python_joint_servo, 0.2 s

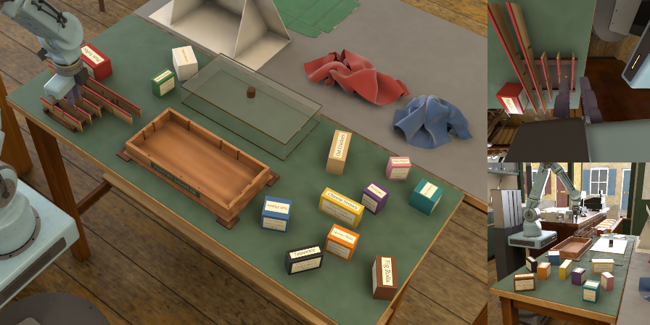R joints -10 14 6 131 -14 40 85, 399 90 130, 0 -1 -100, -98 -22 0, 16. Torso joints 522. Base. Camera -273 -897 1219, 53 37 -76, 60 -80 3
arm.servo_j([-0.166, 0.247, 0.110, 2.293, -0.236, 0.705, 1.488])
arm.gripper.move(0.016)
torso.move(0.522)
base.move(0.000, 0.000, 0.000)

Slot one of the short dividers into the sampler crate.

arm.servo_j([-0.302, 0.313, 0.089, 2.291, -0.206, 0.625, 1.767])
